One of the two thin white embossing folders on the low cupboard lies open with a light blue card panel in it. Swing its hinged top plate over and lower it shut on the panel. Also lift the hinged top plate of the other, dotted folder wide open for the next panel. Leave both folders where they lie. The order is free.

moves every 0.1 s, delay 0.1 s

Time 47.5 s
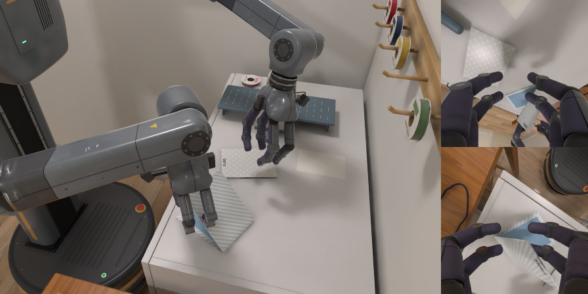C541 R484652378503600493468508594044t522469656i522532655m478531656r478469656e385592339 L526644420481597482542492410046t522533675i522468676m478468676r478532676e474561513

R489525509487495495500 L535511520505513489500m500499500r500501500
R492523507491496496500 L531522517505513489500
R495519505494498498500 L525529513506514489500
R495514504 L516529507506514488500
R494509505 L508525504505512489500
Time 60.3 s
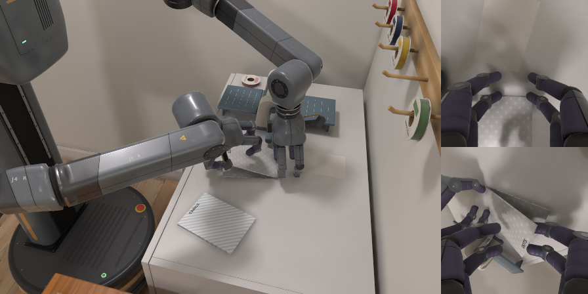C541 R512657435539581543414549487044t522469656i522532656m478531655r478468656e395604351 L546666432510599500500500400049t522534676i522466676m478465677r478534676e472568507

R502494505485495493500 L502495503499499499500
R505492503487498495500 L511478509496499498500
R507490502489501497500m500501501 L519461516494499497500e507474529
R509486503492504501500m500502501e509495503 L521453520493500496500e506471532
R513483501494508504500e524490512 L519453522493500496500
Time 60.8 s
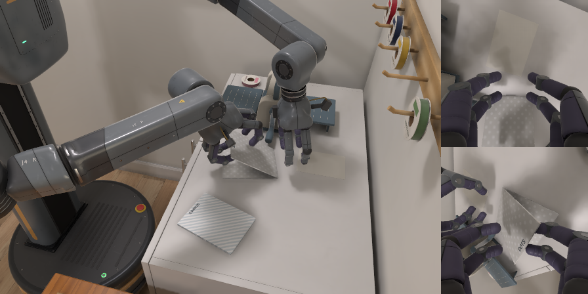C541 R514653436546585526420552471044t522469656i522532656m478530656r478468656e401600352 L551655436514599495501494400049t522534676i522466676m478465676r478534676e474562514

R518482499496510507500 L517455526494499497500
R522481499497511508500m500501500 L514458529494499497500
R525481499497511509500 L510459533494500497500
R527480500496511510500 L503460537493500497500
R531482500495512510500 L493463540493500497500
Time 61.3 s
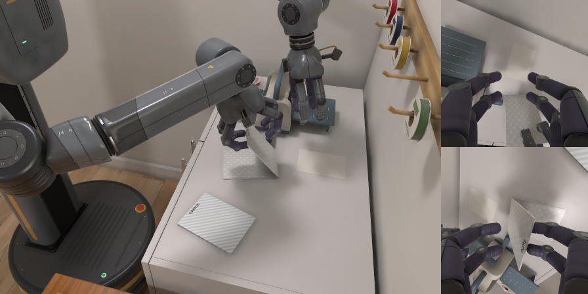C541 R525643434536592512409538484044t522469656i522532656m478531656r478468656e416594361 L559631451521596483501482402049t522534676i522466676m478465676r478534676e474549536

R534485500495511509500 L482469539495500497500e483480556
R535490500494510508500 L471476533
R534495499495510507500e529482546 L465482525
R526505497501508505500e516494533 L467491511500500501500
R518515495507507502500 L471499500
